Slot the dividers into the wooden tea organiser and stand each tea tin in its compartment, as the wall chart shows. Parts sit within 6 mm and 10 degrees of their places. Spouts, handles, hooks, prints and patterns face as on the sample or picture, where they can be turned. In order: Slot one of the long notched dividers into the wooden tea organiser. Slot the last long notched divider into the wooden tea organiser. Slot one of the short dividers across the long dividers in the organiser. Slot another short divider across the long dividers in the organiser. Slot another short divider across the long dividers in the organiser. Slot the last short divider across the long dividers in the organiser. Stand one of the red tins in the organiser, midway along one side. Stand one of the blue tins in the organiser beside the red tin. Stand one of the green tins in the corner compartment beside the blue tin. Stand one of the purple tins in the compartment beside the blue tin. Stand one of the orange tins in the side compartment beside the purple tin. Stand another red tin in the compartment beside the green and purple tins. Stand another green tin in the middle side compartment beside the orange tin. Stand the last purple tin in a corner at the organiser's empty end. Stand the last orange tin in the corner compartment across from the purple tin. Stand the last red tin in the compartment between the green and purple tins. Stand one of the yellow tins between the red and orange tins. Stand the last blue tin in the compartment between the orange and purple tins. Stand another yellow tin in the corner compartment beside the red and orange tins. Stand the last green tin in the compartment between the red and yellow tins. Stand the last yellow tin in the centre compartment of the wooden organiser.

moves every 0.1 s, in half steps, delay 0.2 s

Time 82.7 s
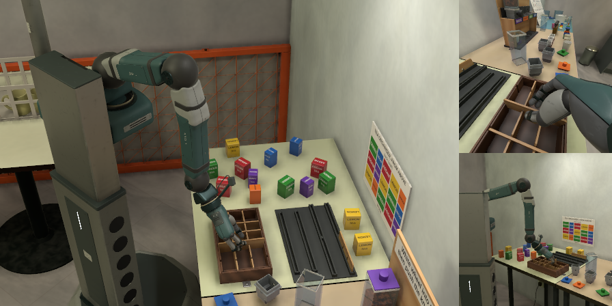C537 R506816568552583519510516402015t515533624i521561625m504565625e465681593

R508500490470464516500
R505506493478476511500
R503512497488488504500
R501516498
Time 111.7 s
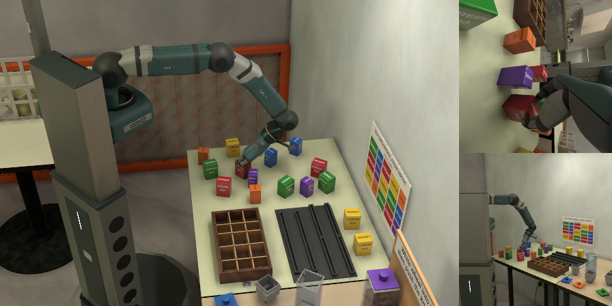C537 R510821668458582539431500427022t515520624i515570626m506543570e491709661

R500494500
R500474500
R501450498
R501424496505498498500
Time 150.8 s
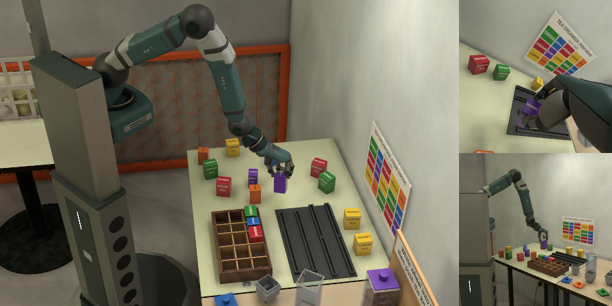C537 R541799628511599510594493466021t516522624i516572625m506544566e478666634

R508560546517510500500
R504572523508506501500
R501570509
R499556502
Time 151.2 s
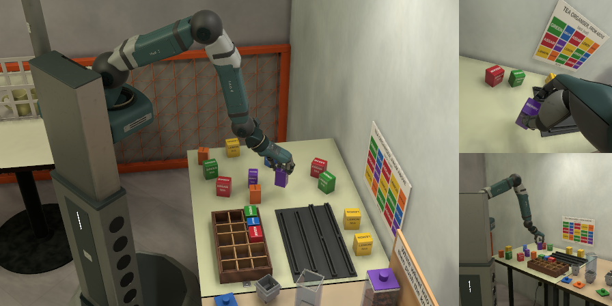C537 R543811640512596524590499457021t516522624i516572625m506544566e484677639

R500538500
R500522500
R500510500
R498504499500500500500
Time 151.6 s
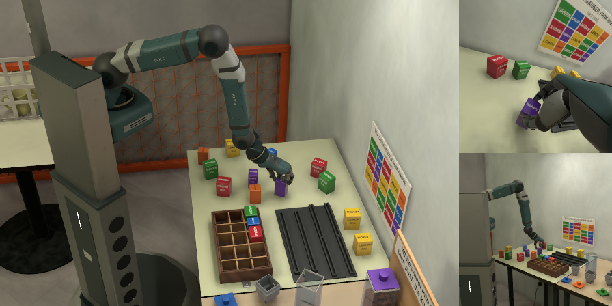C537 R543820640513596524590499457021t516522624i516572625m506544566e488685639

hold
hold
hold
Rt499503500i500497500
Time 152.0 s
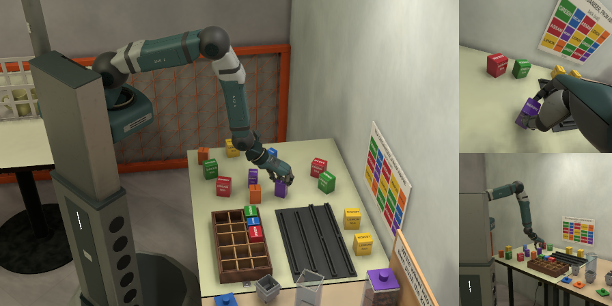C537 R543820640513596524590499457021t516522624i516572625m506544566e488686639

Rt500501500i500499500
Rt500498500i500502500
Rt500496500i500504500
Rt500493500i500506500m500500502
Ri500504500m500500505
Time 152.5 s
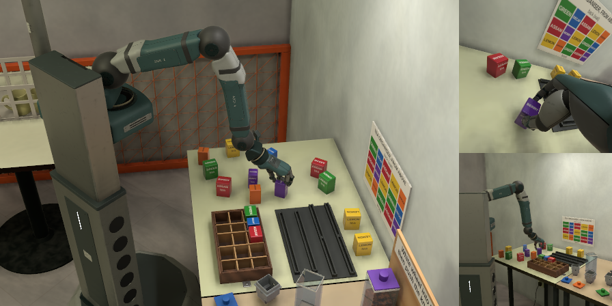C537 R543820640513596524590499457023t516520625i515574625m506544566e488686639

Rt500497500m500500506
Rm500500505
R500492500m500500504
R500476500
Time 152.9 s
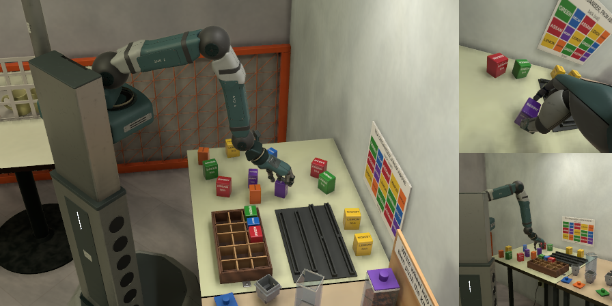C537 R543820640513596524590499457031t515515625i515578625m506544571e488686639

R499462502
R499454502502502501500
R499468502501502503500
R500496500
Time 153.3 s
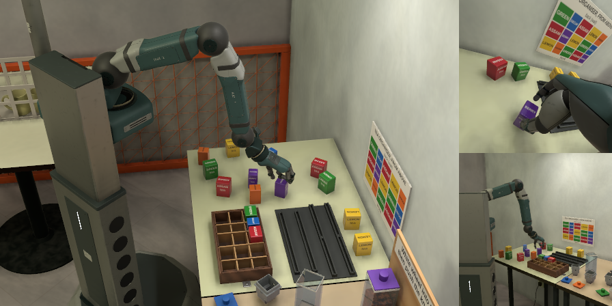C537 R543815640513596524590499457031t515515625i515578625m506544574e485679639

R500514500
R500514500
R500506500
R500502500
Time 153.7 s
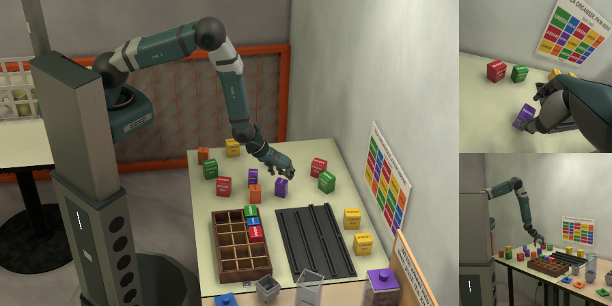C537 R543814640512596524590500457031t515515625i515578625m506544574e486679639

hold
hold
hold
R502512501502502501500
R503524499
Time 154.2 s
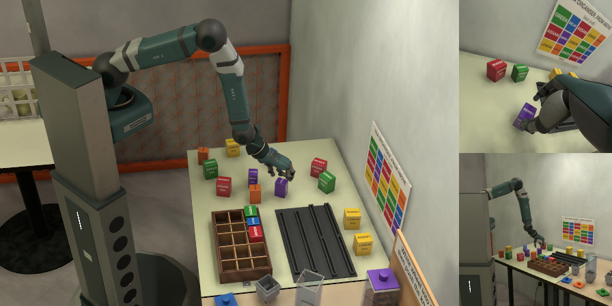C537 R543814640512596524590500457031t515515625i515578625m506544574e486680639

R503528499501502498500
R503524499
R498514499500500500500
hold
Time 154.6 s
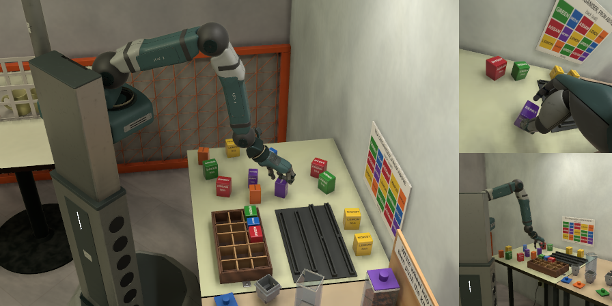C537 R543819640513596525590500455031t515515625i515578625m506544574e488685639

R500500500
Rt500505500i500495500
hold
Rt500505500i500495500
Rt500505500i500495500
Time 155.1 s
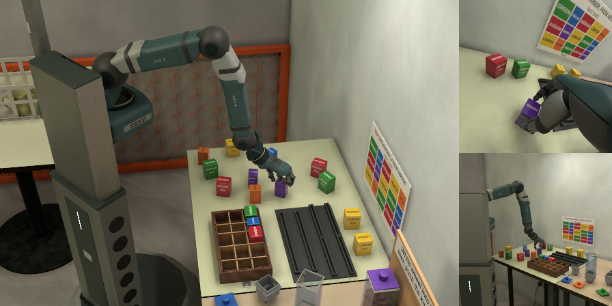C537 R543820640512596525590500456028t515517625i515576625m506544574e488685639

Rt500504500i500495500
Rt499500500i500498500
Rt500503499i500496499m500500499
Rt500505499i500495499m500500497
Rt500507499i500494499
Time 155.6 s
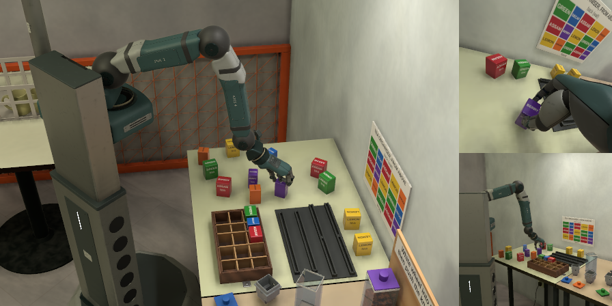C537 R543820640512596525590500456023t515520625i515572626m506544574e488685639

Rm500500497
Rm500500497
Rm500500497
Rm500500497
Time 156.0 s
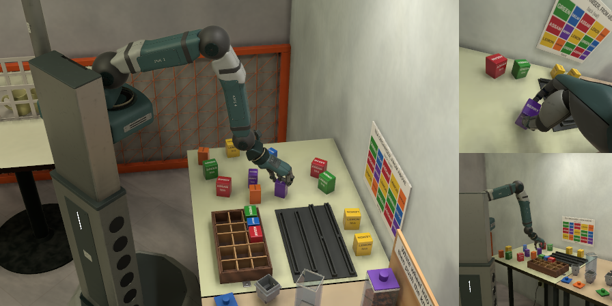C537 R543820640512596525590500456022t515521624i515571625m506544570e488685639

hold
R501500503493490502500
R501500503485480505500
R503500503477468508500
R502500505470458510500
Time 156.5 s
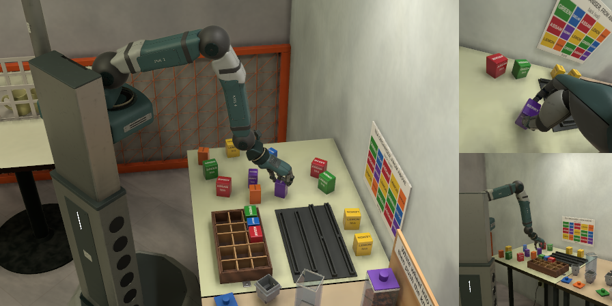C537 R543820640510597522592499460021t515521625i515571625m506544567e488685639

R502500507467454506500
R502500507466452504500
R502500507467452502500
R500502506466452499500
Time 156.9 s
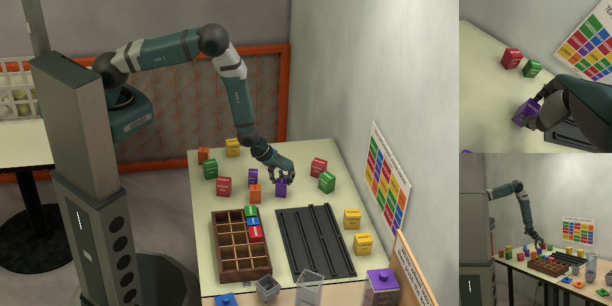C537 R543820641501600501600499490021t515521625i515571625m506544567e487684641

R497502507465452495500
R495502507465454490500
R496502505464456488500
R494504504463458485500
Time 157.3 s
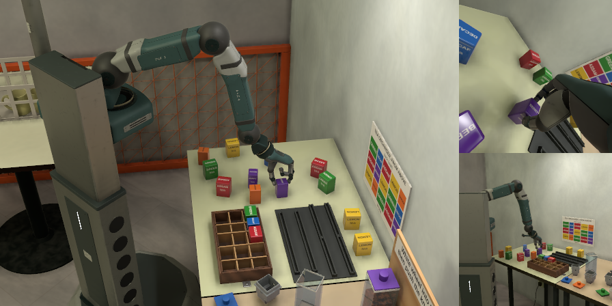C537 R543820641507597476596499526021t515521625i515571625m506544567e488684644

R493506506462458481500
R491506505462462476500
R492508503462466472500
R493504502462470470500
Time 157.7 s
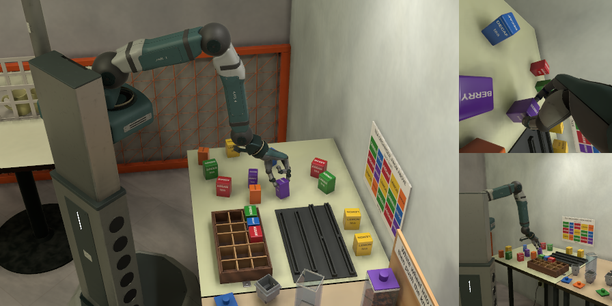C537 R543820641530585456583500556021t515521624i515571625m506544567e489688646

R495478502472478474500
R496448500481486482500
R495424496491494490500
R490412487499502497500
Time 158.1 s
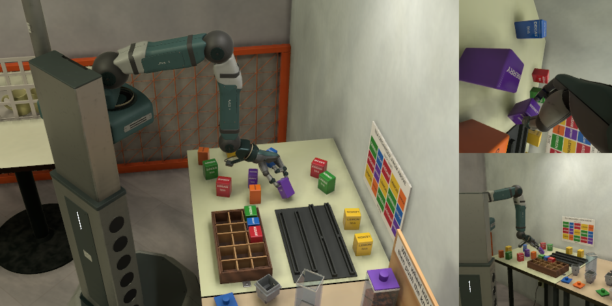C537 R543817642554565446570500571021t515521625i515572625m506544567e490690647

R473424459505512504500
R454444432510522508500
R441468410513530510500
R434486401515534510500
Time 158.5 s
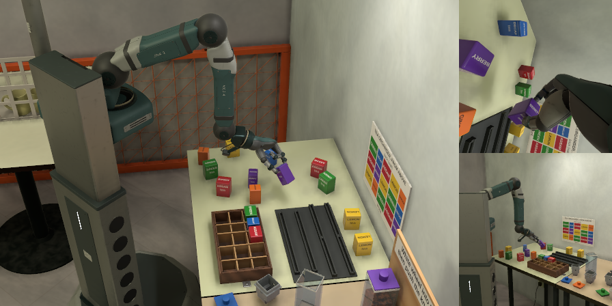C537 R538800636552564444573500568021t515521625i515571625m506544567e483674643

R432494395515536510500
R429494392516540508500
R429494392516542508500
R431494393516542508500
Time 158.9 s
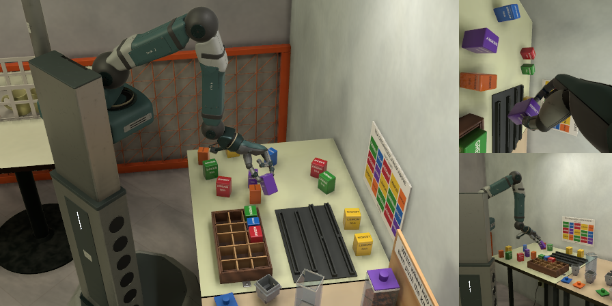C537 R523797615533574441588499547021t515521625i515572625m506544567e477667629

R434496401514540508500
R442498413513534505500
R462510440507524503500
R481520467504512501500
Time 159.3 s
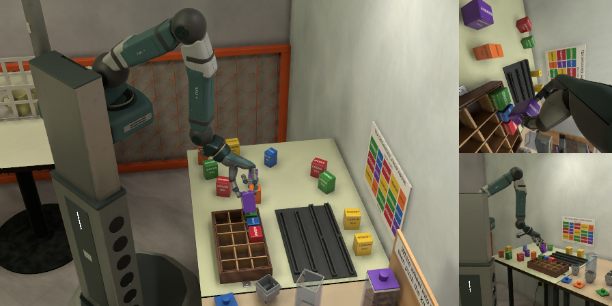C537 R508796595511582444598499519021t515521625i515572625m506544567e469663616

R493520486
R497512497
hold
hold
